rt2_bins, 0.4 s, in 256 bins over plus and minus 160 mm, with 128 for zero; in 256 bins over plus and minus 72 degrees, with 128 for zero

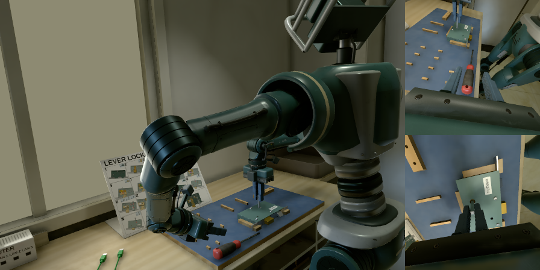R 360 -28 85, 0 0 -100, -100 -2 0, 11. L 258 287 118, 0 -87 -49, -100 1 0, 45. Base. Camera -350 806 550, 76 -62 -19, -64 -77 -7

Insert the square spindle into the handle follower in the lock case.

0 128 126 149 128 128 128 230 128 128 128 128 128 128 151 128 128 128
